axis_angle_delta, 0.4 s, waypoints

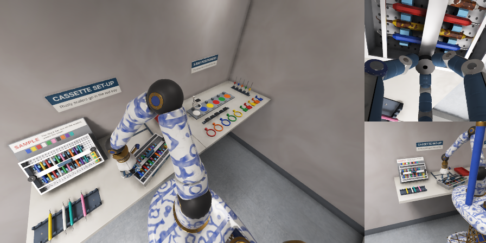R 397 131 65, 1 1 -100, -100 3 -1, 21, tips 0 -19 146, 17 9 146, -16 9 146. Base. Camera 3 99 733, 55 -45 -71, -64 -77 0

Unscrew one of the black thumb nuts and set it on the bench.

position: 0.0 0.0 1.5; rotation: 0.19 0.04 -0.98 0.1; gripper: 0.6; thumb: 0.0 1.6 -0.8; index: -1.9 -1.0 -1.1; middle: 2.1 -1.3 -1.3
base: 0.0 0.0 0.0
